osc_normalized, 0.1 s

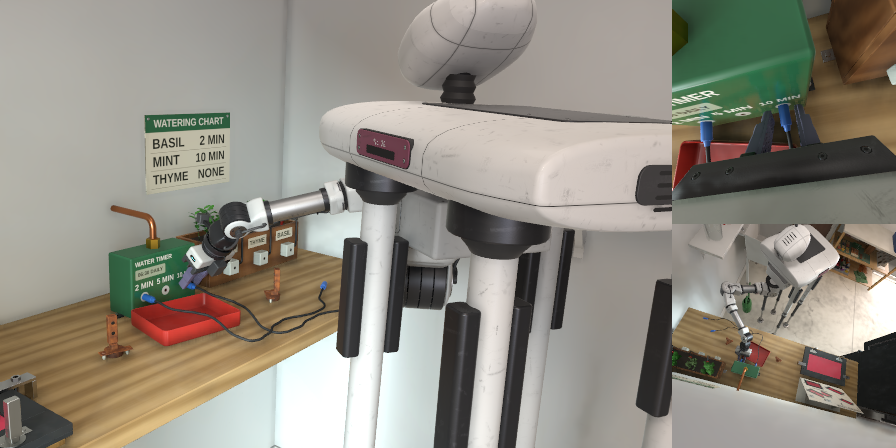R 785 294 57, 53 35 -77, 55 -84 0, 30. Base. Camera -657 545 554, 89 -38 -23, -38 -92 5

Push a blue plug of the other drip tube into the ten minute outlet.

[0.000, 0.000, 0.000, 0.000, 0.000, 0.000, 0.41, 0.000, 0.000, 0.000]
